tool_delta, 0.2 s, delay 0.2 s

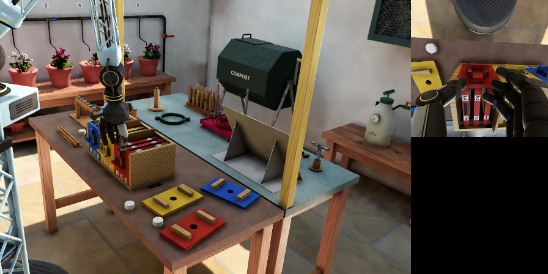R -296 650 1401, 2 99 10, -62 -6 78, 52, tips 0 -39 176, 30 43 178, 0 37 178, -30 18 172. Base. Camera 832, 3 40 92, 100 -7 0

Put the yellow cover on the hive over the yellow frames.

R466443457505500544536t500481500i500513500m500520500r500537506
